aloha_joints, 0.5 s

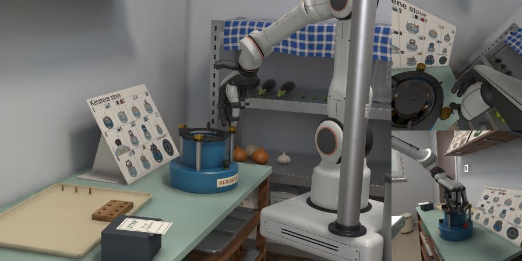R joints 13 -6 123 -27 33 20, 564 -130 191, -1 0 -100, 88 -47 -1, 26, tips 20 45 176, 34 92 178, 9 92 178, -14 58 93, -30 55 84. Torso joints 457. Base. Camera -789 1433 607, 68 -70 -21, -72 -70 2
[0.227, -0.103, 2.141, -0.475, 0.581, 0.351, 0.19, 0.020, 0.045, 0.176, 0.034, 0.092, 0.178, 0.009, 0.092, 0.178, -0.014, 0.058, 0.093, -0.030, 0.055, 0.084, 0.457, 0.000, 0.000, 0.000]

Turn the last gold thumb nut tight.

[0.231, -0.166, 2.207, -0.471, 0.579, 0.343, 0.26, 0.021, 0.035, 0.178, 0.034, 0.091, 0.178, 0.009, 0.092, 0.178, -0.014, 0.057, 0.093, -0.030, 0.056, 0.084, 0.457, 0.000, 0.000, 0.000]
